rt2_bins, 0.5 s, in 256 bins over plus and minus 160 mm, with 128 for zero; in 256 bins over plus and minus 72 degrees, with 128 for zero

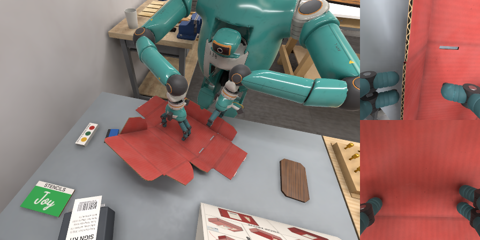R 486 -26 19, 8 1 -100, 1 100 1, 94, tips 0 -56 146, 12 56 146, -12 54 147. L 363 96 44, 19 -14 -97, 98 -5 20, 45, tips 0 32 129, 12 -30 131, -12 -30 131. Base. Camera 830 215 607, -54 -34 -78, -56 83 2

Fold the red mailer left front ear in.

0 128 128 128 128 128 128 96 128 129 128 128 126 128 128 128 128 130 188 109 143 147 126 164 128 128 128 128 128 128 128 128 128 128 128 128
